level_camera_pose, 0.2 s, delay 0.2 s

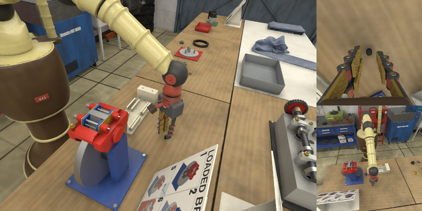R 72 561 489, 0 100 0, 59 0 -80, 28. Base. Camera 605, 4 65 76, 100 -7 0
R518640372500600500559500420028 B500500500

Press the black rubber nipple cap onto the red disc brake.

R518645372
